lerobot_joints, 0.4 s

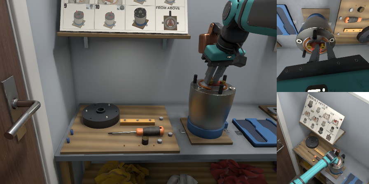R joints -11 -27 119 7 69 -21, 440 98 227, 29 17 -94, -51 86 0, 23. Base. Camera -226 185 451, 89 22 -41, 25 -97 3
{"j1.pos": -10.7, "j2.pos": -27.1, "j3.pos": 119.0, "j4.pos": 7.0, "j5.pos": 69.4, "j6.pos": -21.4, "grip.pos": 20, "forward.pos": 0.0, "left.pos": 0.0, "turn_left.pos": 0.0}

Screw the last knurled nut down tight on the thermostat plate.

{"j1.pos": -3.5, "j2.pos": -22.2, "j3.pos": 115.8, "j4.pos": 19.3, "j5.pos": 81.6, "j6.pos": -77.8, "grip.pos": 20, "forward.pos": 0.0, "left.pos": 0.0, "turn_left.pos": 0.0}
